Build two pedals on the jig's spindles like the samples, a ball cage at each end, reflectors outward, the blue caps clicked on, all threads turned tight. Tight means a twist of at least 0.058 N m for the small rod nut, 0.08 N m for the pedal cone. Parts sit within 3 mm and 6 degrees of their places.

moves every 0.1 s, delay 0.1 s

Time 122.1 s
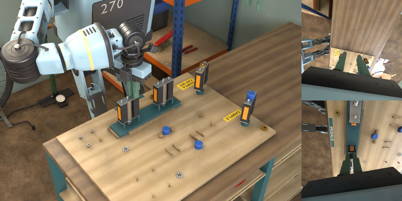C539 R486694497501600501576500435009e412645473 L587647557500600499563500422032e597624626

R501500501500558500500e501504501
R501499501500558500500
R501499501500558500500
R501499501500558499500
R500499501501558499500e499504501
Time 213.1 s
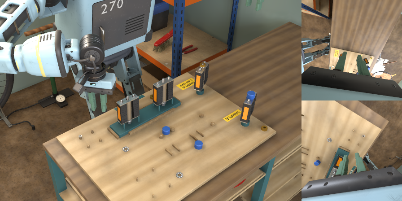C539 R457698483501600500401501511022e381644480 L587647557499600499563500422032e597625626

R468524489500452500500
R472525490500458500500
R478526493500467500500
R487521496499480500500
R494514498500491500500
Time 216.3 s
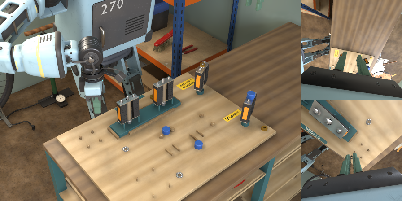C539 R459699488501600500513500401009e380644480 L587646557500600499563500422032e597625626

R530475518500446500500
R531480518500446500500
R530487518500447500500
R531491518499446500500
R530494518500447500500
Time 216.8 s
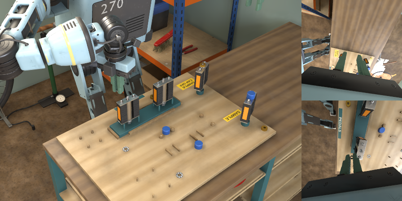C539 R475688497501600500590500457009e400642474 L587647557500600500563500422032e597625626

R530496518500446500500e538496497
R530496518500447499500
R530496518500446499500
R530497518500446500500
R530497518500447500500
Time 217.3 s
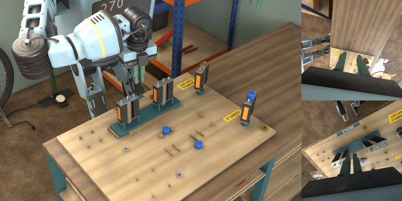C539 R491686507500600501585499553009e420641473 L587647557500600499563500422032e597624626

R530497518500447500500
R530497518500447499500
R529498517500448499500
R525502515500455500500
R521505512500462500500
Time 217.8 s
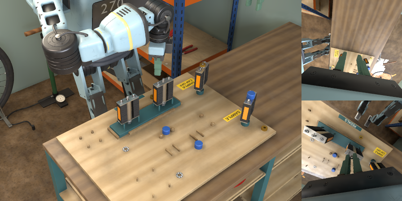C539 R507685516500600500505500600009e439640476 L587646557500600499563500422032e597624626

R514507508500475500500
R507508504500486500500
R502506502501494500500
hold
hold
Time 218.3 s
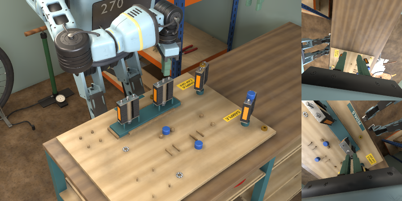C539 R512688520500600501472499596009e447641479 L587647557500600499563500422032e597624626

R506503500
R510506501500500499500
R508508501
R503507501
R500507500
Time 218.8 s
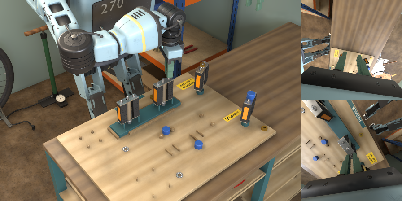C539 R515691520501600501472499596009e448642480 L587647557500600499563500422032e597624626

R500507500e500499500
R500507500e501499500
R500506500e500501500
Re500503500
hold
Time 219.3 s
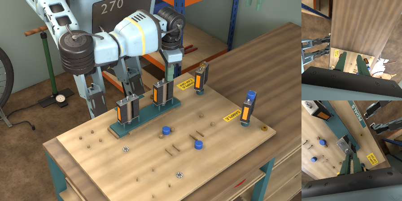C539 R515694520501600501472499596009e448643480 L587647557499600499563500422032e597625626

hold
hold
R500501500500519500500
R500501500500538500500
R500501500500551500500
R500501500500557500500
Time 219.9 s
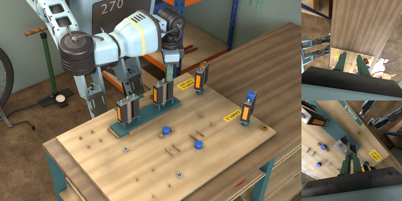C539 R515694520501600501499499600009e448644480 L587647557500600499563500422032e597625626

R500501500500560500500
R500501500500560500500
R500501500500560500500e500507502
R500501500500561500500
R500501500500560500500
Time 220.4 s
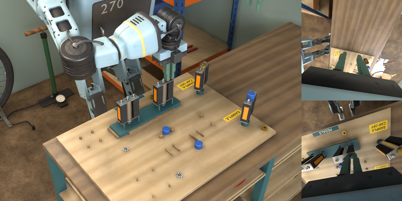C539 R515694520501600500587499549009e448648481 L587647557500600499563500422032e597625626

R499501500500560500500
R500501500500560500500
R500501500500560501500
R500501500500560501500
R500501500500560500500e500510504
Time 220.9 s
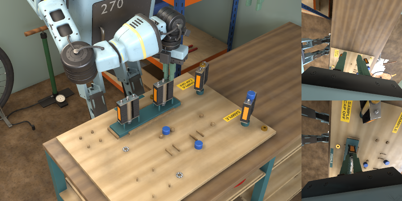C539 R515694520500600500583500445009e449654483 L587647557500600499563500422032e597625626

R499501500500560500500
R499501500500560500500
R500501500500560500500
R500501500500560500500
R500501500500560500500
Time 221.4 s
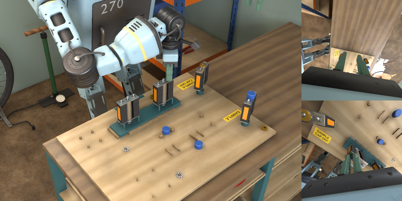C539 R515694520500600500489500401009e449660486 L587647557500600499563500422032e597625626

R500501500500560500500e501513508
R500501500500559500500
R500500500500559500500
R499500501500560500500e501511507
R500500501500559500500e500503502
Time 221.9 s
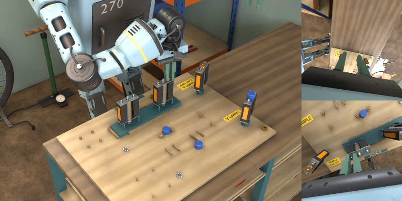C539 R515694520500600500406500465009e449668491 L587646557500600499563500422032e597624626

R500500500500548500500e499492494
R500500500501536500500e498485489
R500500500501520500500
R500500500500507500500
hold
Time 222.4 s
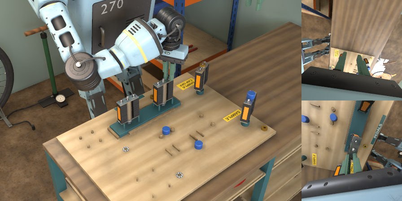C539 R515694520500600501408500540009e449665489 L587647557500600499563500422032e597625626

R500500500500500500500
R500500500500500500510
R500500500500500500506
hold
hold
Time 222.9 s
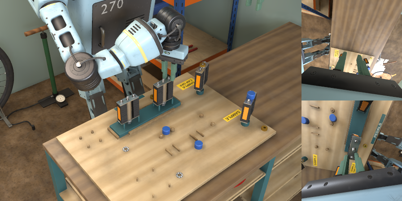C539 R515694520500600500409500541019e449665489 L587646557500600499563500422032e597625626

R500499500500497500500e499494497
R500497500500482500500e499475487
R500494499500465500500e499455479
R500492499500453500500e499447479
R500491499500446500500e499460487
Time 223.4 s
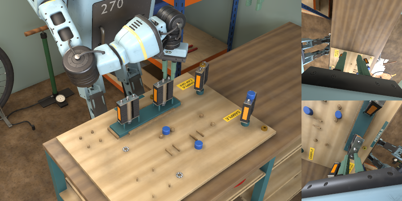C539 R515693520500600500401500516015e449655484 L587647557500600499563500422032e597625626

R500494500501443500500e500479495
R499498500501443501500e500491498
R500500500500443500500
R500500500500442500500
R500500500500442500500
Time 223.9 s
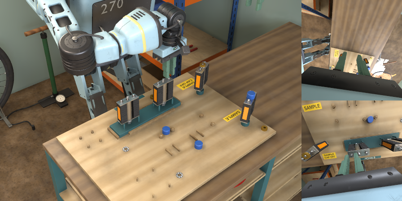C539 R515690520500600500435501424015e449643480 L587647557499600499563500422032e597625626

R500500500500443500500
R500500500500443500500e500492499
R500500500500442500500
R500500500500442500500
R500500500500442500500
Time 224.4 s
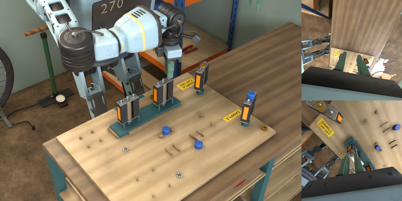C539 R515690520500600500535500406015e449640480 L587646557500600499563500422032e597624626

R500499500500442500500
R500500500500442500500e501493499
R500501500500443500500
R500500500500442500500
R500500500500442500500
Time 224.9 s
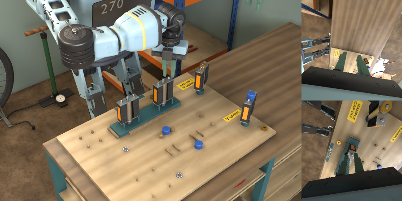C539 R515690520500600501599500486015e449637479 L587647557499600500563500422032e597625626

R500502500500442500500
R500504500500442500500e500496500
R500506500500442500500e500496500
R500507500500442500500e500498500
R500508500500444500500
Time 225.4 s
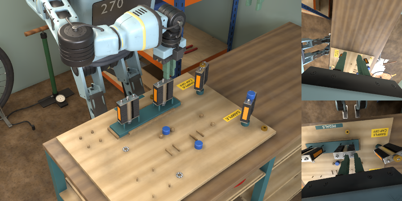C539 R515692520500600501560500580015e449636479 L587646557500600499563500422032e597624626

R501504499500453500500
R500501499500464500485
R500500500500480500500
hold
hold
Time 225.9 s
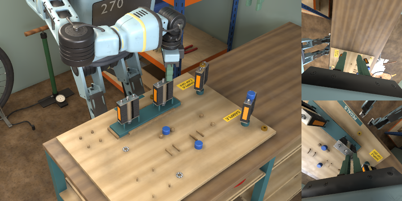C539 R515694520500600500490500600010e449636480 L587646557500600499563500422032e597624626

R500500500500503500500
R500500500500518500500
R500500500500535499500
R500500500500547499500e499502499
R500500500500554500500
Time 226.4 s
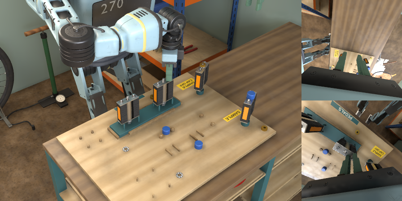C539 R515694520500600500515500599009e449637480 L587647557500600499563500422032e597624626

R500500500500557500500
R500500500500559500500
R500500500500558500500e499503501
R500500500500557500500
R500500500500557500500
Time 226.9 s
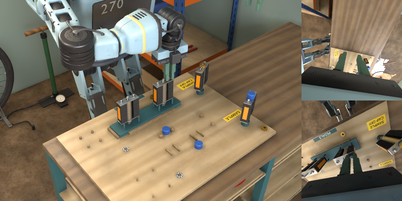C539 R515694520500600500593500537009e449639480 L587646557500600499563500422032e597625626

R500500500500558500500
R500500500500558500500e500504500
R500500500500557500500
R500500500500558500500
R500500500500559500500
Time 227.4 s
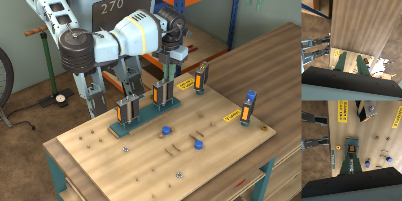C539 R515694520500600501578500438009e449642480 L587647557499600499563500422032e597625626

R500500500500558500500e500505501
R500500500500558500500
R500500500500558500500
R500500500500558500500
R500500500500557500500e501506502
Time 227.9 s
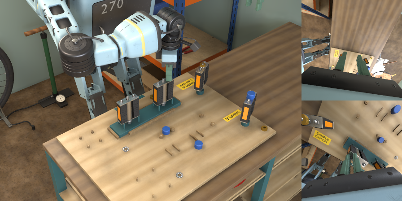C539 R515694520501600501482501402009e448646481 L587647557500600499563500422032e597625626

R500500500500558501500
R500500500500558501500
R500500500500558500500
R500500500499558500500e500507503
R500500500500556500500
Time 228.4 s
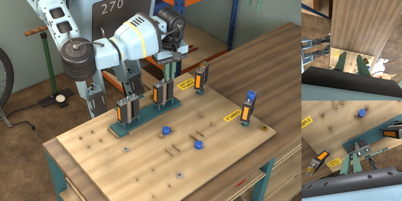C539 R515694520500600501405501468009e448650482 L587647557500600499563500422032e597625626

R500500500500547500500
R499500500500535500500
R499500500500519500500
R500500500500507500500
hold
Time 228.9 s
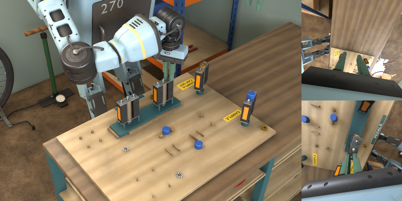C539 R515694520501600501408501540009e448654483 L587647557499600499563500422032e597624626

hold
R500500500500500501510
R500500500500500501506
R500500500500500500500
hold
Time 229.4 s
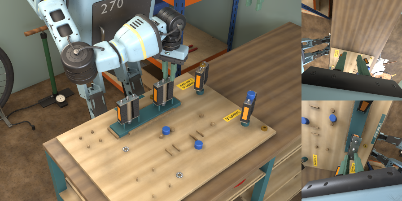C539 R515694520500600501409500541015e448654483 L587647557500600499563500422032e597624626

R500499500500497500500
R500497500500482500500
R500494500500465500500
R500492500500453500500e501485495
R500492500500446500500
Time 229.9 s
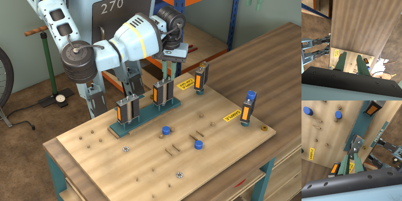C539 R515693520500600500401500516015e449652483 L587647557500600499563500422032e597624626

R500495500500443500500
R500498500500443500500
R499500500500442500500
R500500500500443500500
R500499499500443500500e500490498
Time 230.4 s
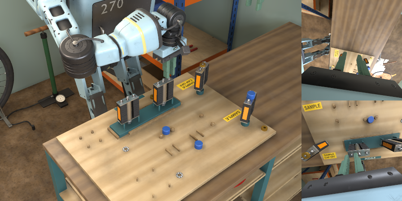C539 R515690520501600500436501423015e449646481 L587647557500600499563500422032e597625626

R500500500500442500500
R500500500500442500500
R500500500500442500500
R500500500500443500500
R500500500500442500500
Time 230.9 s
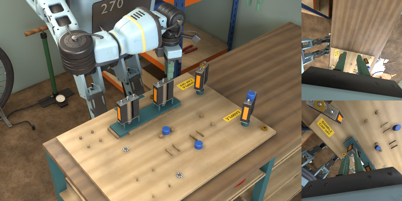C539 R515690520501600501536500407015e449643480 L587647557500600499563500422032e597624626

R500500500500442500500e501491499
R500500500500442500500
R500500500500442500500
R500500500500443500500
R500500500499442500500
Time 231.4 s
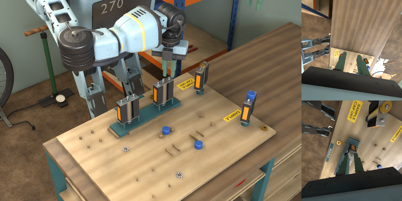C539 R515690520500600501599500485015e449639480 L587646557500600499563500422032e597624626

R500502500500442500500
R500504500500442500500
R500506500500442500500e500496499
R500507500500442500500e500496499
R500507500500444500500e500498499
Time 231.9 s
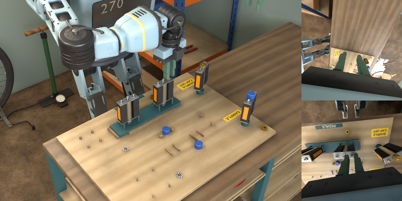C539 R515692520500600500561500580015e449638480 L587647557500600499563500422032e597625626

R500504499500453500500e500498500
R500502500500465500485
R500500500500480500500
hold
R500500500
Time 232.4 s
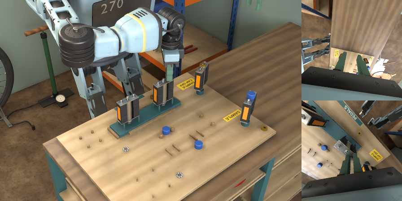C539 R515694520500600500490500600010e449637480 L587646557500600499563500422032e597624626

R500500500500503500500
R500500500500518500500
R500500500500535500500
R500500500500547500500
R500500500500554500500e499503500
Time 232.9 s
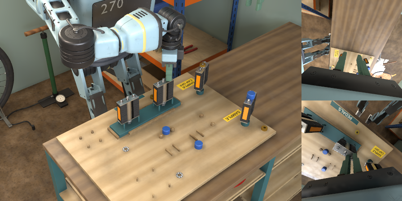C539 R515694520500600500516500599009e449638480 L587647557500600499563500422032e597625626

R500500500500557500500
R500500500500558500500
R500500500500558500500
R500500500499557500500
R500500500500558500500e500503500
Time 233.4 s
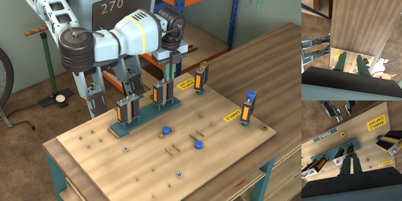C539 R515694520500600501593499537009e449641480 L587646557500600499563500422032e597624626

R500500500500558500500
R500500499500558500500
R500500500500557500500
R500500500500558500500
R500500500500558500500e500505502
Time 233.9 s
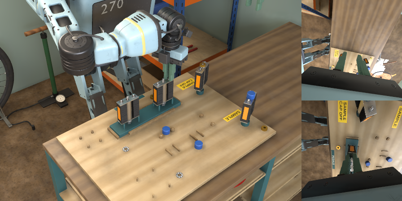C539 R515694520501600501578500437009e448644480 L587646557500600499563500422032e597625626

R500500500500557501500
R500500500500557500500
R500500501500558500500
R499500500500558500500
R500500500500558500500e500507501
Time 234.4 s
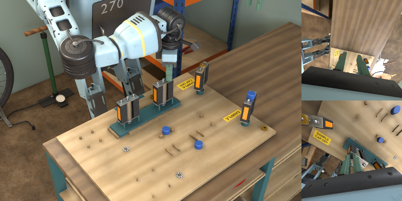C539 R515694520500600500483500402009e448648482 L587647557500600499563500422032e597624626

R500500500500558500500
R500500500500558500500
R500500500500558500500
R500500500500558500500e500508503
R500500501500556500500
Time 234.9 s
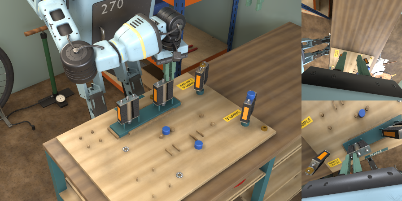C539 R515694520500600500405501467009e448653483 L587646557500600499563500422032e597625626

R500500500500547500500e500496499
R500500500500535500500
R500500500500520500500
Re500498499
R500500500500501500500
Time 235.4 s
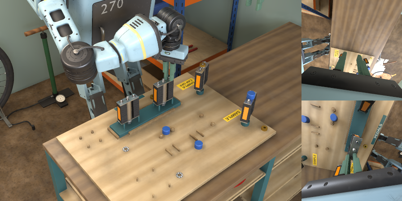C539 R515694520500600500408500540009e448654483 L587647557500600499563500422032e597625626

hold
R500500500500500500510
R500500500500500500506
hold
hold
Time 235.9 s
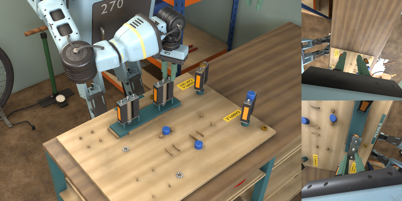C539 R515694520500600500409500541019e448653483 L587647557500600499563500422032e597625626

R500499500500497500500
R500497500500482500500
R500494500500465500500
R500492500500452500500
R500492500500446500500
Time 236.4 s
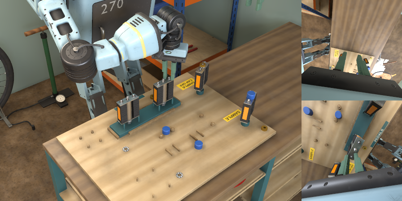C539 R515693520500600500401500516015e449651482 L587647557500600499563500422032e597625626

R500495500500443500500
R500497499500443500500
R499499500500442500500e500489497
R500500500500442500500
R500500500500443500500
